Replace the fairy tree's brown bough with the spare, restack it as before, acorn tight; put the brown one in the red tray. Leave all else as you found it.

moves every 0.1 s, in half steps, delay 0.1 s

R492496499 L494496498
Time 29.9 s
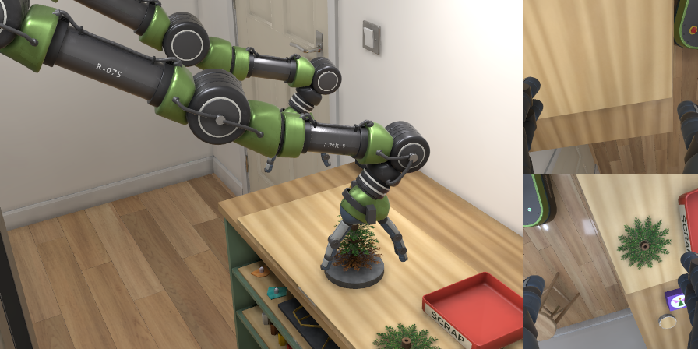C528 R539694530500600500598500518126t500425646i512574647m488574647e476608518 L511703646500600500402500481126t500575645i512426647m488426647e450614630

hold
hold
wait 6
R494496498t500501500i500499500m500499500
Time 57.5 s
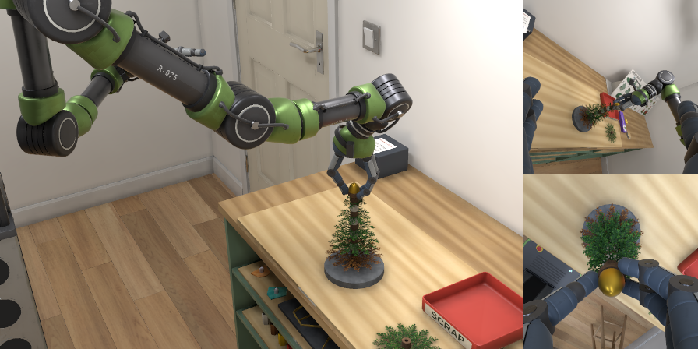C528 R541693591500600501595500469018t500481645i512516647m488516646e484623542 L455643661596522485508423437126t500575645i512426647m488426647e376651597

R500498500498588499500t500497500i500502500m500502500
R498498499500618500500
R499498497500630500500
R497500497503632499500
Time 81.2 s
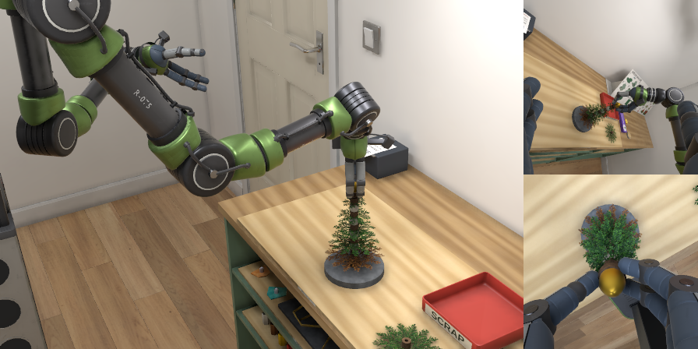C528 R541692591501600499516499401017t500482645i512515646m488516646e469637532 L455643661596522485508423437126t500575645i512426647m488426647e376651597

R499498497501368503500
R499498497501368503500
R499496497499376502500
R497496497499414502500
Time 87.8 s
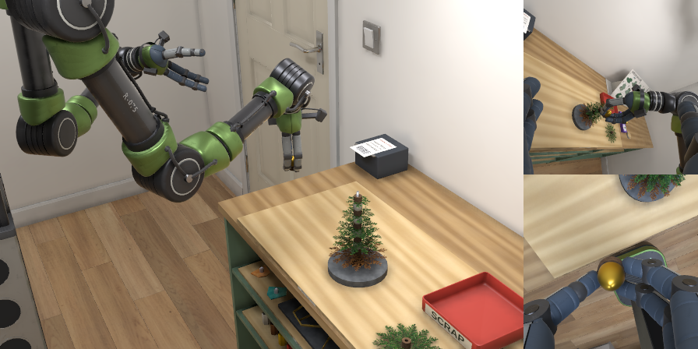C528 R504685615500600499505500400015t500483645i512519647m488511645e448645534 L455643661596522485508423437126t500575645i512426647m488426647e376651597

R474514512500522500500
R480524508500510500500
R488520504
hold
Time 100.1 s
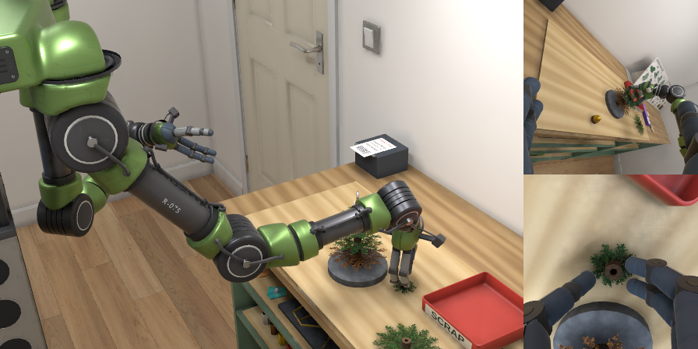C528 R567736574500600500455500411029t500477646i512522647m488522646e478684527 L455694661596522485508423437126t500575645i512426647m488426647e376703597

R483370511
R475370516500498500500
R465374526500494500500
R457378531499492502500
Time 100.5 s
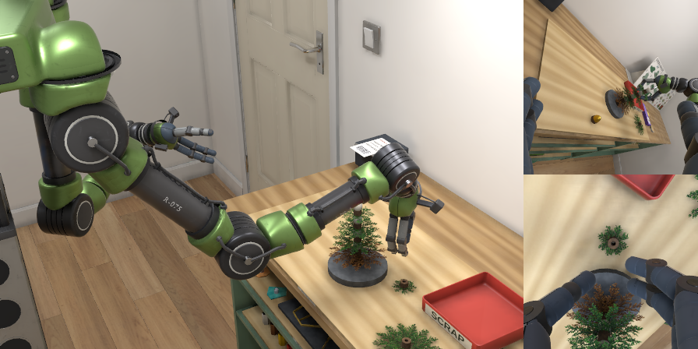C528 R564713576501600500456500410029t500477646i512522647m488523646e480683529 L455694661596522485508423437126t500575645i512426647m488426647e376703597

R448384538499490502500
R439392546499490502500
R428414553500490500500
R425434556500490500500
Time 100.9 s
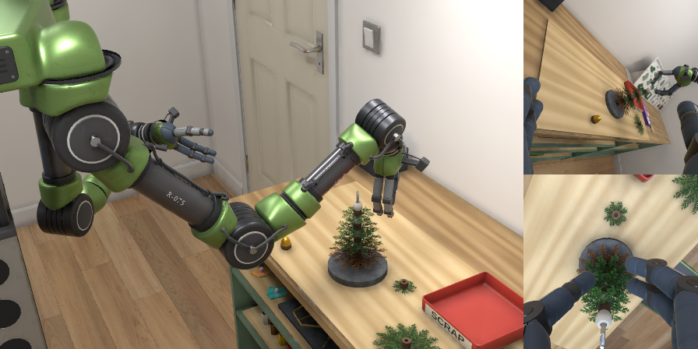C528 R555693584500600500461500408029t500476646i512522647m488523646e480680535 L455694661596522485508423437126t500575645i512426647m488426647e376703597

R432462548500492500500
R448480537501494503500
R469494521
hold
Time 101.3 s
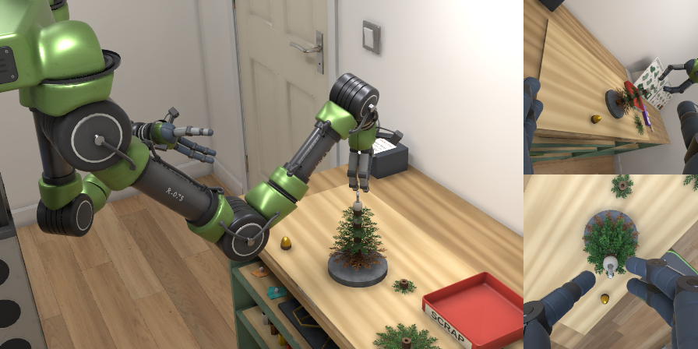C528 R544686592500600500465500406029t500476646i512522647m488523646e477681539 L455694661596522485508423437126t500575645i512426647m488426647e376703597

R496500501500500500500
hold
hold
R499516497
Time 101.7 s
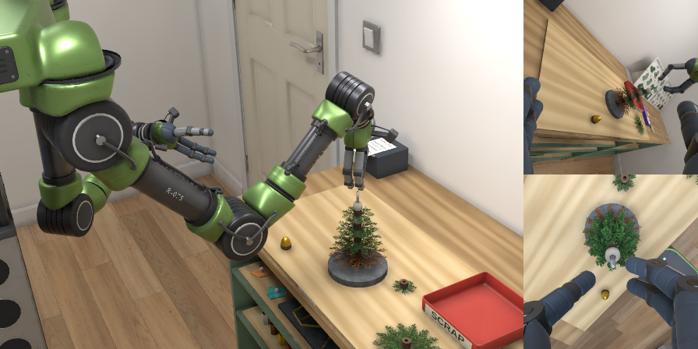C528 R543687593500600500465500406029t500476646i512522647m488523646e477681539 L455694661596522485508423437126t500575645i512426647m488426647e376703597

R499536497
R499558497500498500500
R499566497t500505500i500495500m500496501
R499560497t500506500i500494500m500496500
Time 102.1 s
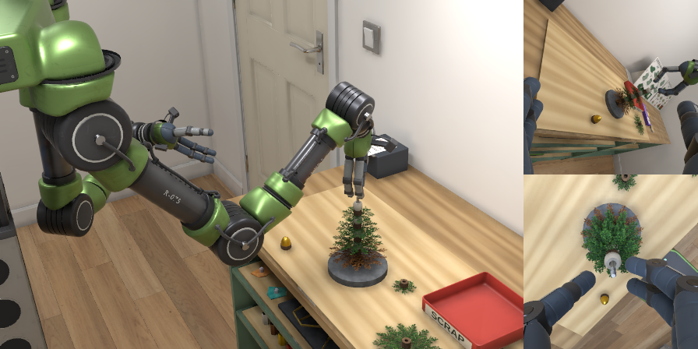C528 R543695593500600500466500406028t500477646i512522647m488522647e474684537 L455694661596522485508423437126t500575645i512426647m488426647e376703597

R499546497m500495500
R498526499t500506500i500494500m500494500
R498512499t500506500i500494500m500495500
Rt500506500i500494500m500495500
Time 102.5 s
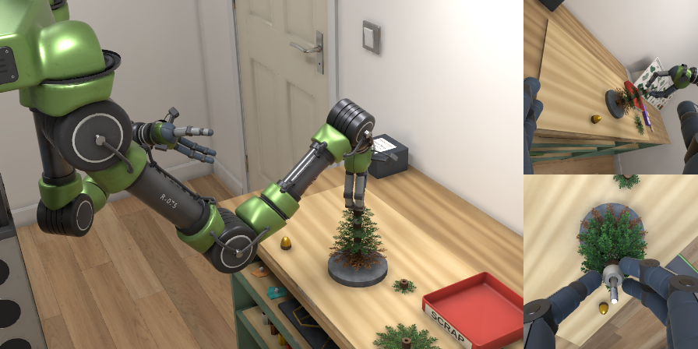C528 R543701593500600500466500406013t500485646i512514647m488516647e472685536 L455694661596522485508423437126t500575645i512426647m488426647e376703597

Rt500501500i500497500m500494500
Rt500503499i500497499m500498499
R499500497t500506497i500495497m500496498
Rt500509496i500493497m500495497
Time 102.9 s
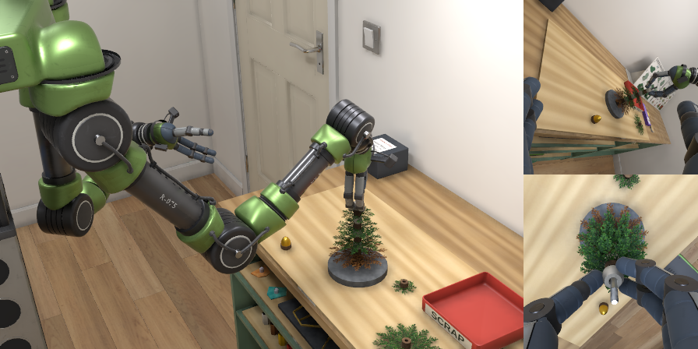C528 R543701593500600500466500406011t500485646i512513647m488514647e472685536 L455694661596522485508423437126t500575645i512426647m488426647e376703597

Rt500507497i500495498m500496498
hold
R498484499
R498458499i500494498
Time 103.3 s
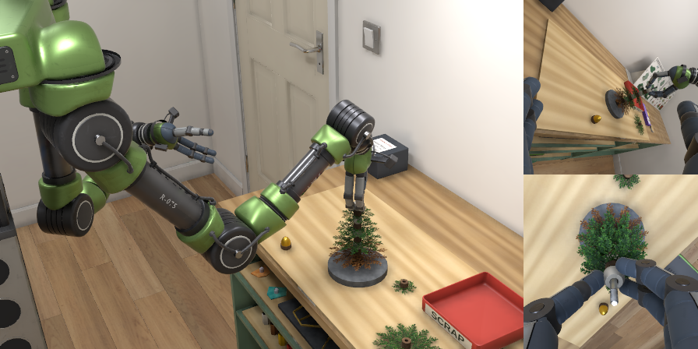C528 R543701593500600500466500406010t500487645i512513647m488515646e472685536 L455694661596522485508423437126t500575645i512426647m488426647e376703597

R498436499
R498426499
R492432504500496500500
R483448513500492500500
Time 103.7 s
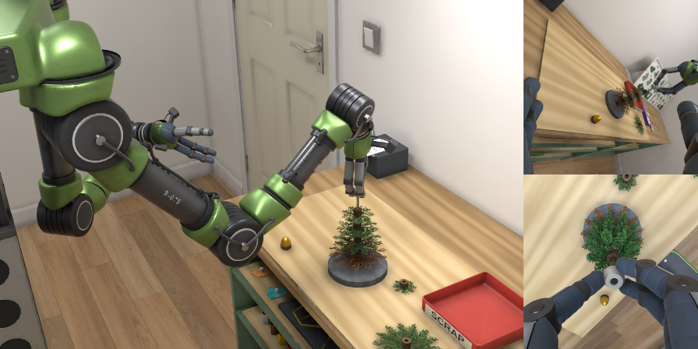C528 R543690593500600500467500406010t500487645i512513647m488515646e476682538 L455694661596522485508423437126t500575645i512426647m488426647e376703597

R464472528500484500500
R445496546500474500500
R430526558500468500500m500495499
R427556561500466500500t500507498
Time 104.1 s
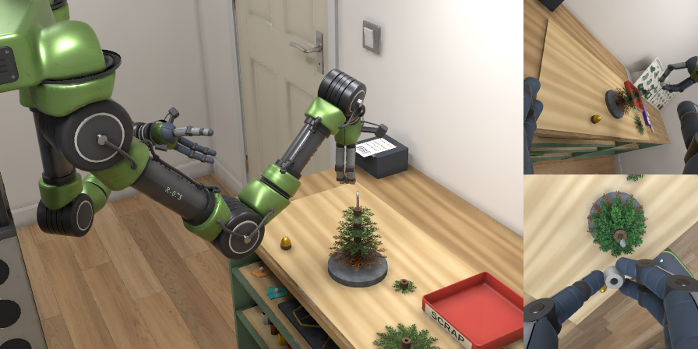C528 R535688600500600500480500402010t500487645i512513647m488515646e474682542 L455694661596522485508423437126t500575645i512426647m488426647e376703597

R433580556500466500500i500493497m500495498
R439596550500468500500m500494498
R448608543500470500500t500507497
R455616535502472501500
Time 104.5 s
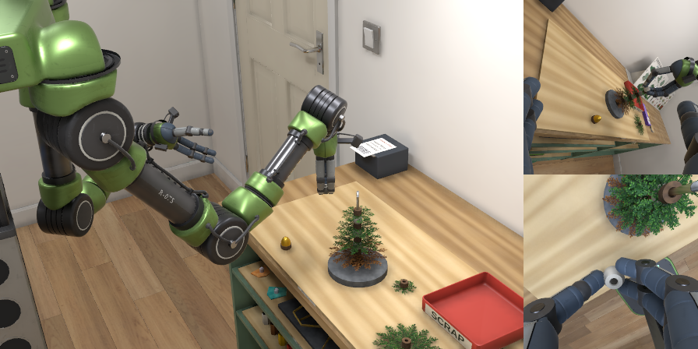C528 R524704610500600499500499400010t500486646i512513647m488514647e466687542 L455695661596522485508423437126t500575645i512426647m488426647e376703597

R462618529502478501500
R471622521
R477622515t500508497i500492498m500494498
R486618510
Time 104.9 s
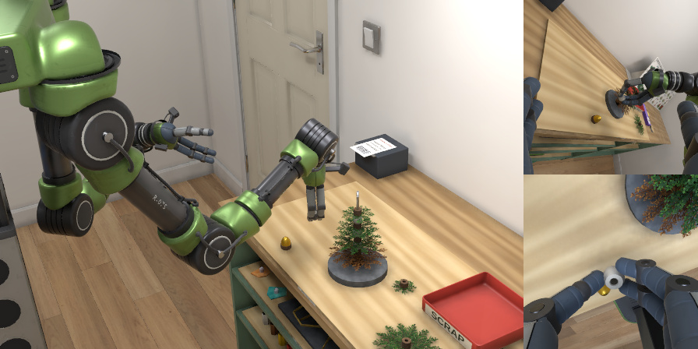C528 R519726615500600500510500400010t500487645i512513647m488514647e460690540 L455695661596522485508423437126t500575645i512426647m488426647e376703597

R492604504
R496580501i500492497
R497552497t500504499i500496499m500497499
R499526497t500501500i500500499m500499500
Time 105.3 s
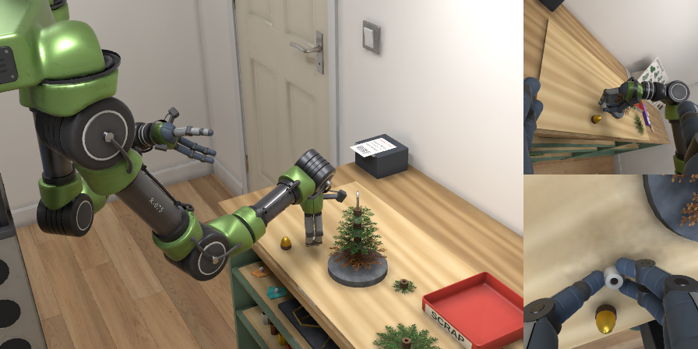C528 R518742616500600500510500400010t500487645i512513647m488514647e457692538 L455695661596522485508423437126t500575645i512426647m488426647e376703597

Rt500498500i500502500m500502500
Rt500497500i500503500m500503500
Rt500496500i500504500m500504500
Rt500492500i500509500m500508500
